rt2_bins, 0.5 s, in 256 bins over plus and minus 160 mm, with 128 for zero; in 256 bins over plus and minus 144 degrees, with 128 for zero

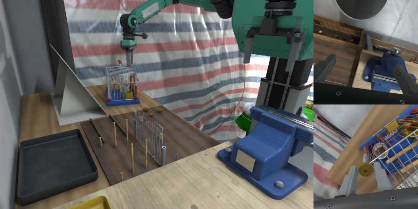R 370 -606 170, 0 0 -100, 75 66 0, 32. L 323 100 283, 0 0 -100, 0 100 0, 110. Base. Camera 911 373 387, -55 -74 -39, -81 59 2

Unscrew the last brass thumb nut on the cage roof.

0 128 128 128 128 128 71 181 128 128 128 128 128 128 0 128 128 128
